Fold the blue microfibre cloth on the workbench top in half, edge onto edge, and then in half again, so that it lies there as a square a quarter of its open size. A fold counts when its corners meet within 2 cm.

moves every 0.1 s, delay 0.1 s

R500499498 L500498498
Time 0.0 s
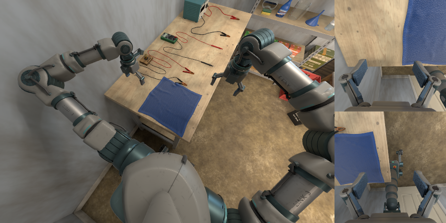C565 R565613330500600500584500446096e601571258 L456635360500600500584500445096e390587316 E533565

E490499
E465496
E435492
E415490
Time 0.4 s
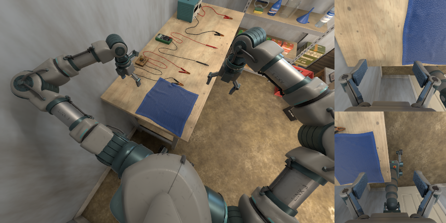C565 R558614334500600500588500452096e599572266 L447635357500600500588500452096e384587307 E529564

E415490
E438493
hold
hold
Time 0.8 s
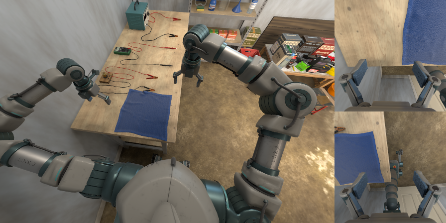C563 R522614346500600500599500483096e584572295 L410636332500600500598500482096e367587265 E510562

hold
hold
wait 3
B499497504
B498491514
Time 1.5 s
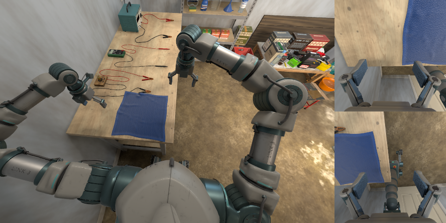C563 R519614346500600500599500486096e582572297 L408636329500600500599500485096e366588261 E508562

R502498498 B497483527
B496474539
B494467550
B494461560
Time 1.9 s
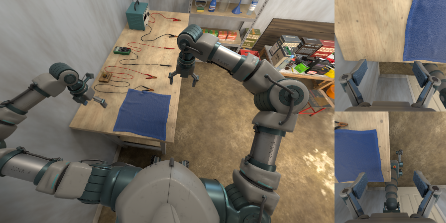C563 R521614346501600500599499486096e586572296 L409637329501600499599499485096e369587261 E508562

B493457567
B493453573
B493451577
B493451577
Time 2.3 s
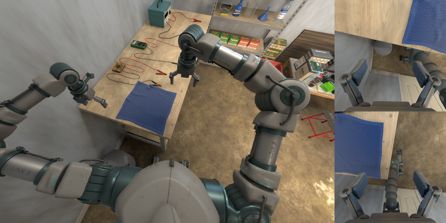C563 R521614346500600500599500486096e584572296 L409636329500600500599500485096e368586261 E508562

L500499500 B493452576
B493455572
B494458566
B494463557
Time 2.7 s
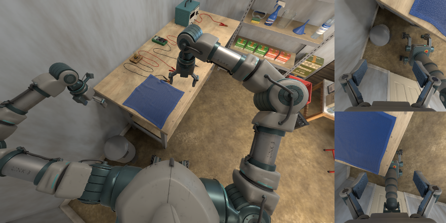C562 R519614347500600500599500486096e582572297 L408636329500600500599500485096e366587262 E508562

B495470547
B496477536
B497485525
B499493512
